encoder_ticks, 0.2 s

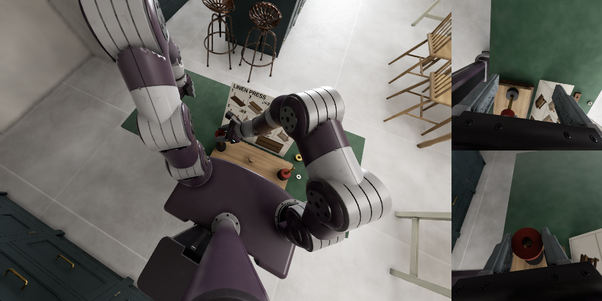R joints -43 21 46 94 104 40 25, 275 204 214, -14 73 -67, 98 19 -1, 48. L joints 38 8 14 119 0 38 -128, 306 385 309, 0 0 -100, 100 1 0, 92. Torso joints 809. Base. Camera -8 28 858, 32 16 -93, 45 -89 0
1559,2285,2576,3117,3230,2507,2335,48,2485,2143,2206,3404,2049,2484,595,92,809,0,0,2048

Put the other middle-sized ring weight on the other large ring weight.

1560,2293,2581,3110,3236,2510,2326,38,2485,2143,2206,3404,2049,2484,595,92,809,0,0,2048
